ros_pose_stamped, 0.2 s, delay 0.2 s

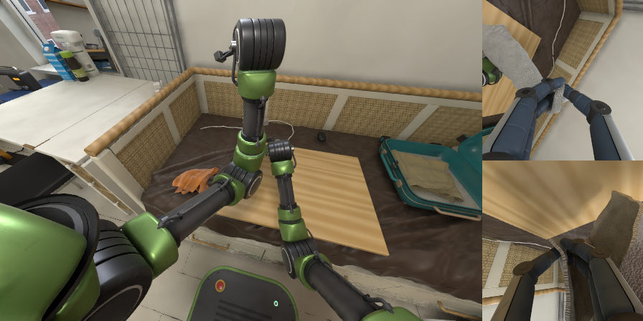R 677 62 164, 42 52 -74, -82 57 -6, 0, tips 0 -6 146, 12 5 147, -12 6 147. L 642 129 540, 71 14 -69, 59 41 69, 0, tips 0 4 145, 12 -4 147, -12 -5 147. Base. Head 14 48. Camera 110 19 719, 65 16 -74, 24 -97 0
right_pose: {position: {x: 0.6772, y: 0.0615, z: 0.1636}, orientation: {x: -0.442, y: 0.823, z: 0.141, w: 0.329}}
right_gripper: {position: 0.0000}
right_thumb: {thumb_x: 0.0000, thumb_y: -0.0059, thumb_z: 0.1458}
right_index: {index_x: 0.0115, index_y: 0.0048, index_z: 0.1465}
right_middle: {middle_x: -0.0115, middle_y: 0.0060, middle_z: 0.1475}
left_pose: {position: {x: 0.6420, y: 0.1286, z: 0.5395}, orientation: {x: 0.476, y: 0.786, z: 0.264, w: 0.293}}
left_gripper: {position: 0.0000}
left_thumb: {thumb_x: 0.0000, thumb_y: 0.0043, thumb_z: 0.1455}
left_index: {index_x: 0.0115, index_y: -0.0044, index_z: 0.1470}
left_middle: {middle_x: -0.0115, middle_y: -0.0054, middle_z: 0.1467}
base: {forward: 0.0000, left: 0.0000, turn_left: 0.000}
head: {pan: 0.243, tilt: 0.836}

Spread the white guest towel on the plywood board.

right_pose: {position: {x: 0.6763, y: 0.0517, z: 0.1662}, orientation: {x: -0.442, y: 0.824, z: 0.134, w: 0.327}}
right_thumb: {thumb_x: 0.0000, thumb_y: 0.0243, thumb_z: 0.1259}
right_index: {index_x: 0.0115, index_y: -0.0170, index_z: 0.1337}
right_middle: {middle_x: -0.0115, middle_y: -0.0205, middle_z: 0.1328}
left_pose: {position: {x: 0.6414, y: 0.1314, z: 0.5402}, orientation: {x: 0.477, y: 0.786, z: 0.263, w: 0.291}}
left_thumb: {thumb_x: 0.0000, thumb_y: -0.0254, thumb_z: 0.1257}
left_index: {index_x: 0.0115, index_y: 0.0191, index_z: 0.1331}
left_middle: {middle_x: -0.0115, middle_y: 0.0178, middle_z: 0.1336}
base: {forward: 0.0001, left: -0.0001, turn_left: 0.000}
head: {pan: 0.241, tilt: 0.837}
